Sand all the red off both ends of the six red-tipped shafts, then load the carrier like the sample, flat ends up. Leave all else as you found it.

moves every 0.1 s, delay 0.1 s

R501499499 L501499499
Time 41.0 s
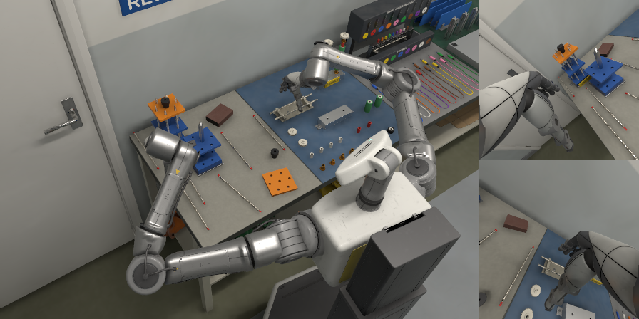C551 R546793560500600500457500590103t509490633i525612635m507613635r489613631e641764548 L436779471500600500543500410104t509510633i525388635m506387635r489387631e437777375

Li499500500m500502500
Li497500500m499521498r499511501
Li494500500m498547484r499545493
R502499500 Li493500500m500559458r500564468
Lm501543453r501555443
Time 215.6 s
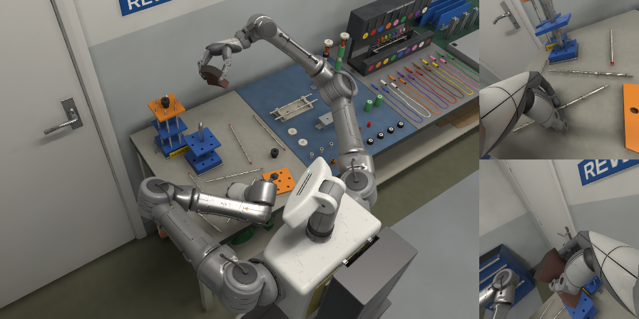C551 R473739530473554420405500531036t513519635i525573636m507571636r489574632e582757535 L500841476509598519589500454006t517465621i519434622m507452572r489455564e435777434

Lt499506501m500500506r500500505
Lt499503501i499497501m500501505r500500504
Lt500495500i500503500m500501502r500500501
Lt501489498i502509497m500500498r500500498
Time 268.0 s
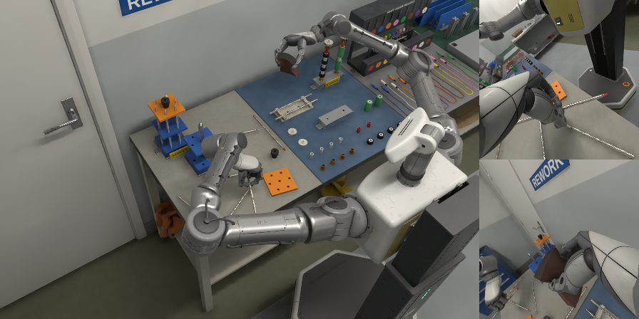C551 R538761574462554425411500545035t513520635i525573636m507571636r489578632e660765576 L509816476500600495403499475000t518457623i519440624m507453574r489455565e475751391

L553483495505512500500t501484492e499492509
L546480506506513500500t501484492i501517489m500500499e496496523
L536479521507515499500t502483492i501518489r500500499e492500538
R501500500 L519480537506514499500t502483492i501519488
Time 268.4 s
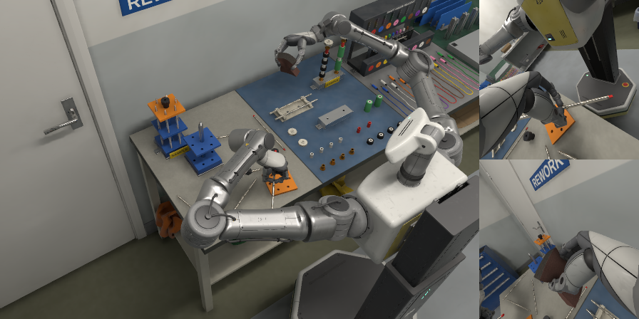C551 R538761574462554425411500545035t513520635i525573636m507571636r489578632e660765576 L530808479499600505400499496000t518457623i520440624m507452572r489455564e474748399

L504482547506513499500t502481491m500500499
L496483551506512499500t502480490i504519488
L494483551506512499500t503479489i504520487r500500499
L494483551506512499500t503479489m500500499e502506552
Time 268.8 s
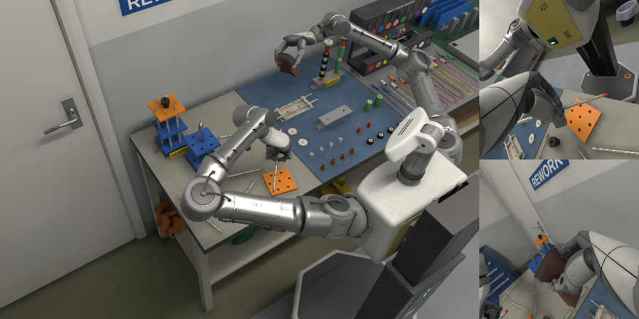C551 R538761574462554425411500545035t513520635i525573636m507571636r489578632e660765576 L529801499502599512401500514000t518457623i519441624m507452571r489455563e472751420

L493483551506511499500t503478488i505521486r500499499e505505550
L493483551506511499500t503477488e508504550
L493483551505511499500t503476487i505522485e511505552
L493483551506512499500t503475486i505523484m500499499r500500499e514504551
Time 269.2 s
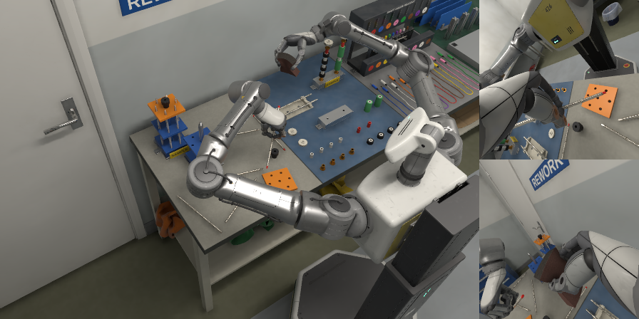C551 R538761574462554425411500545035t513520635i525573636m507571636r489578632e660765576 L527795518506598518404501528000t518457623i519441624m507452571r489454562e473752435

L493484550506511499500t503475486e517504550
L494485544505510499500t503474485i505524483e519502547
L495487536504508499500t503474485m500500499e518501539
L497492521503505500500t503473485i505525482r500499499
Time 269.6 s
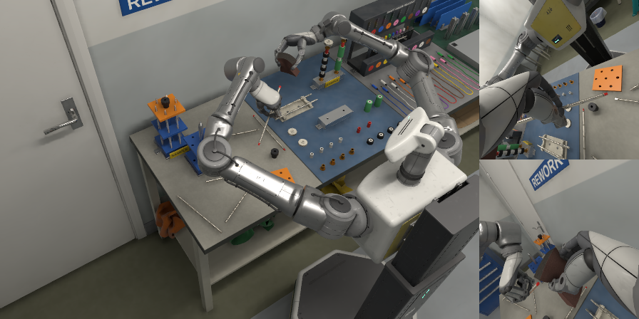C551 R538761574462554425411500545035t513520635i525573636m507571636r489578632e660765576 L524789537512597523410501543000t518457623i520441624m507451570r489454562e479753455

Lt504472484i506526481m500500499
Lt504472484m500500499
Lt504472483i506526480
Lt504471483
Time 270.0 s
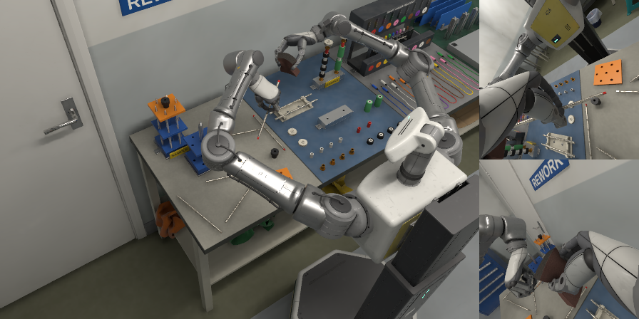C551 R538761574462554425411500545035t513520635i525573636m507571636r489578632e660765576 L523788541513596524411500545000t518457623i519441624m507452568r489453561e482753460

Lt504471483
Lt504471484i506526481
R501500499 Lt504471483
Lt504471483
Lt504472483
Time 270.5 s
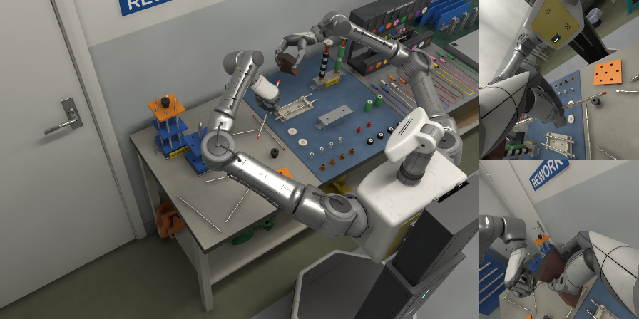C551 R538761574462554425411500545035t513520635i525573636m507571636r489578632e660765576 L523788541512596524411500545000t518457623i519441624m507452568r489453561e482753460

Lt504472483
Lt504472483
R498499494502500499500 Lt504472483
R493500485506500497500 Lt504472483r500500499
R490501476508500496500 Lt504471483
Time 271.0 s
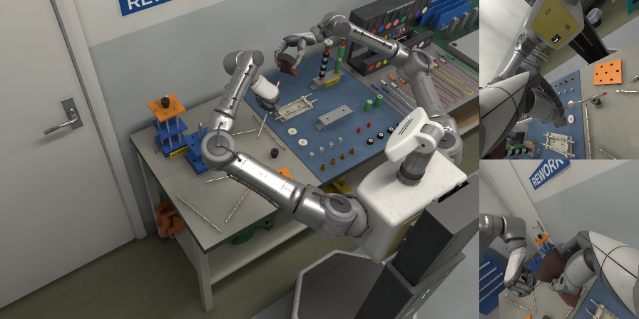C551 R538761573463555426411500545035t513520635i525573636m507571636r489578632e660765576 L523788541512596524411500545000t518457623i519441624m507452568r489453561e482753460

R488501473509500495500 Lt504471483
R490504476505501498500 Lt504472483
R492510481498501502500 Lt504472483
R489514490492500504500 Lt504472483
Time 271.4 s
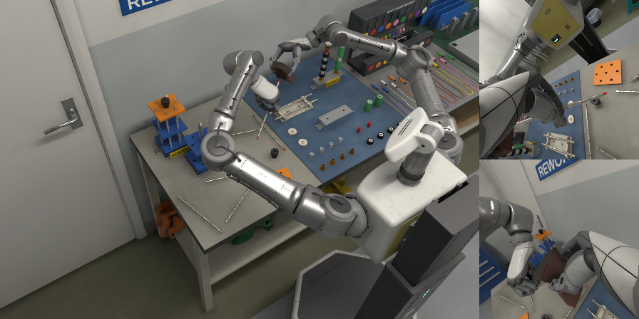C551 R533763563465564431411500545035t513520635i525573636m507571636r489578632e658760575 L523788541513596524411500545000t518457623i519441624m507452568r489453560e482753460

R480511499489500505500 Lt504472483
R484507501491500504500e485515500 Lt504472483
R504503494496500503500e505507501 Lt504471483
R523499486 Lt504471483
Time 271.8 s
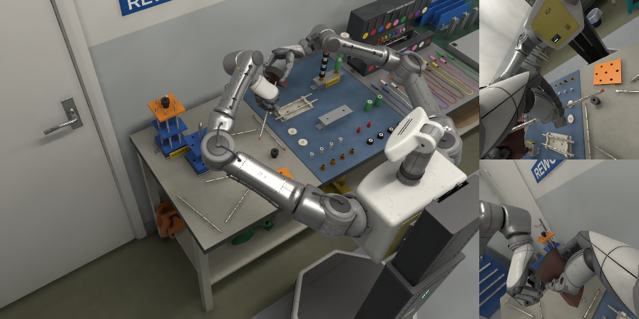C551 R527767562462552424411501545035t513520635i525573636m507571636r489578632e654767575 L523788541513596524411500545000t518457623i519441624m507452568r489453560e482753460

R531498483 Lt504471483
Lt504472483
R495500502 Lt504472484
R476500511 Lt504472484
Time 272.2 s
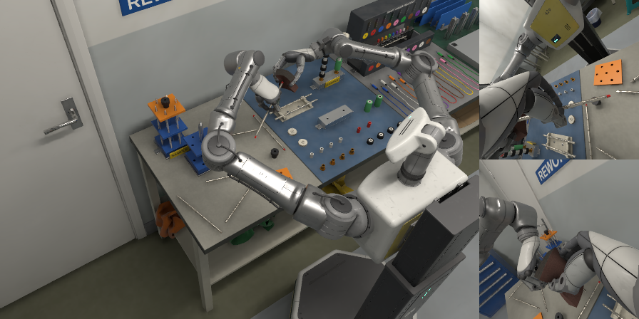C551 R536767558461552424411499546035t513520635i525572636m507571636r489578632e664767576 L524788541512596525411500545000t518457623i519441624m507452568r489453560e482753460

R470500513 Lt503472484
Lt503472484
R507498495 Lt503472483
R525498487 Lt503471483
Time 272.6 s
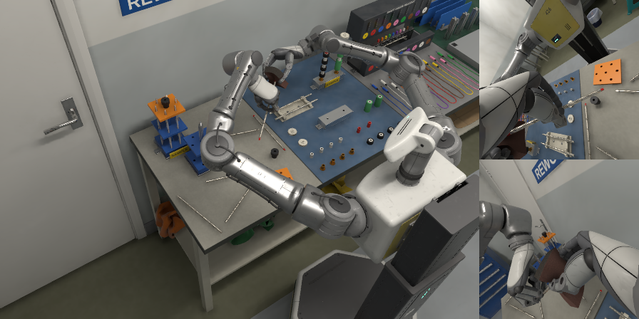C551 R527767562462552424411500545035t513520635i525573636m507571636r489577632e654768575 L523788541513596524411501545000t518457623i519441624m507452568r489453560e482753460

R531499485e528498501 Lt504472483
R517499491 Lt504472483
R494500502 Lt504472483
R477500510 Lt504472484
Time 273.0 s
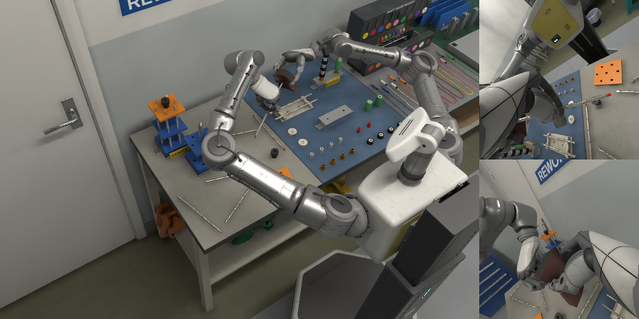C551 R536767558461552424411499546035t513520635i525572636m507571636r489578632e664766576 L524788541512596525411500545000t518457623i520441624m507452568r489453560e482753460

R471500513 Lt503472484
R484499506502500499500 Lt503472484
R506498494505500497500 Lt503472483
R523497485509501495500 Lt503472483
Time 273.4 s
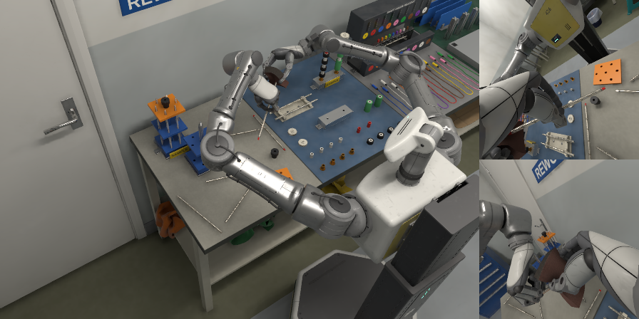C551 R527767562462554424411500545035t513520635i525573636m507571636r489577632e654767575 L523788541513596524411501545000t518457623i519441624m507452568r489453560e482753460

R529497481513500494500 Lt503472483
R516497487515500493500 Lt503472484
R493499499515500492500e485476496 Lt503472484
R475499508512500493500 Lt503472484
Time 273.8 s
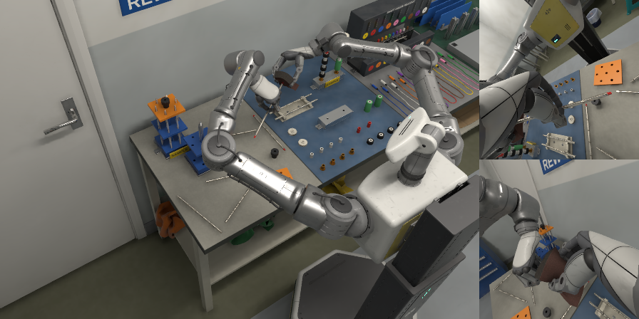C551 R536767557467569436411500546035t513520635i525573636m507571636r489578632e661760575 L524788541512596525411500545000t518457623i520441624m507452568r489453560e482753460

R470499512508499496500 Lt503472484
R484499506504500498500 Lt503472484
R507499496 Lt503472484
R524499487 Lt503472484
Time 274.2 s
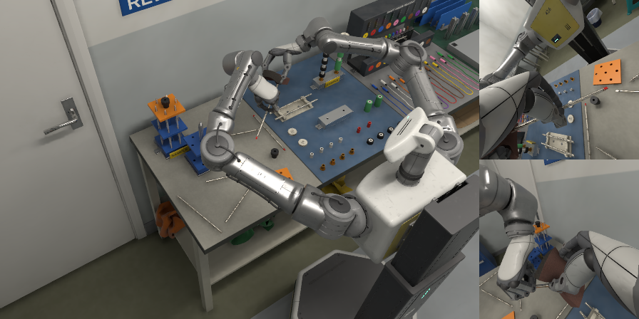C551 R527768561472577443411501545035t513520635i525573636m507571636r489577632e650754573 L523788541513596524411500545000t518457623i519441624m507452568r489453560e482753460

R530498485 Lt503472484
R518499491 Lt503472484
R495500502 Lt503472484
R477500510 Lt503472484
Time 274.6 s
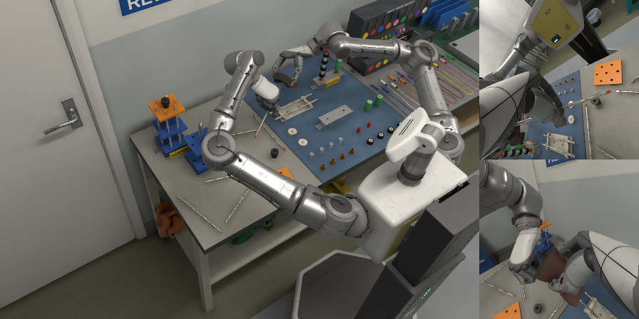C551 R536767557471577443411500546035t513520635i525573636m507571636r489578632e659754574 L524788541512596524411500545000t518457623i520441624m507452568r489453560e482753460

R471500513 Lt503472484
R484499507 Lt503472484
R507499496 Lt503472484
R525498487 Lt503472484
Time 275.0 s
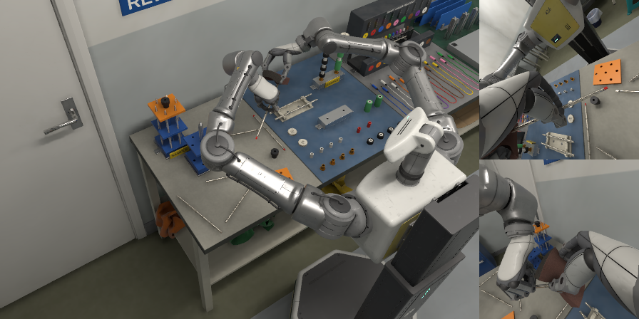C551 R528768561472577443411501545035t513520635i525573636m507571636r489577632e651754574 L523788541513596524411500545000t518457623i519441624m507452568r489453560e482753460

R531498484e527499502 Lt503472484
R518499491e515499501 Lt503472484
R495500502e492501500 Lt503472484
R485496511498499501500e482504500 Lt503472483
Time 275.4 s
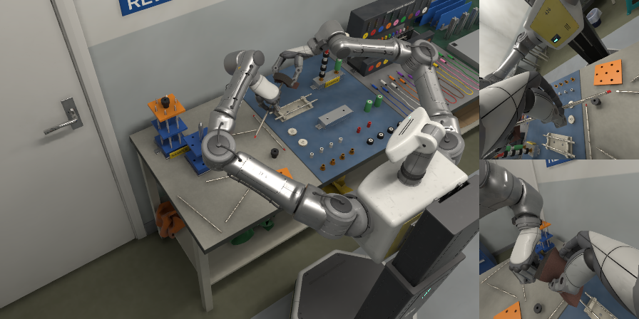C551 R536767557471577443411500546035t513520635i525573636m507571636r489578632e659754574 L524788541512596525411500545000t518457623i520441624m507452568r489453560e482753460

R493488516494499503500e491505500 Lt503472484
R506485517491500505500 L501499499500495499500t503472484
R511492515489501506500 L503498499498487497500t503472484
R508501510491501505500 L502498499497477494500t503472484
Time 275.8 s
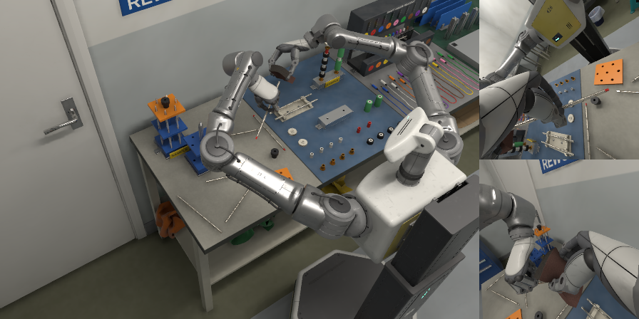C551 R533763564468570436411500545035t513520635i525573636m507571636r489578632e657755574 L523788541512596525409501541000t518457623i519441624m507452568r489453560e482753460

R504507507494500503500 L500499499496468492500t503472484e488499474
R503509506 L499499498496462490500t503472484
R503509505498500501500 L499498498495459489500t503472484
R505510506 L500498498495456488500t503472484e489491460
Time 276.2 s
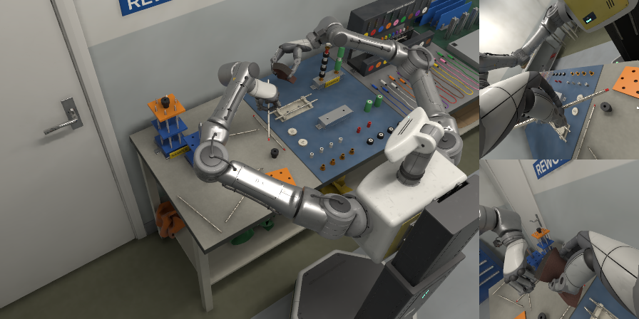C551 R535766567465564431411500545035t513520635i525573636m507571636r489578632e659761575 L523788541512596524401513496000t518457623i519441624m507452568r489453560e477753449

R505510508499500501500 L501499499495456489500t503472484
R506510509499500501500 L501499499495456489500t503472484
R505511508498500501500 L501499499495456489500t503472484e502472468
R504509506 L501498499497465491500t503472484
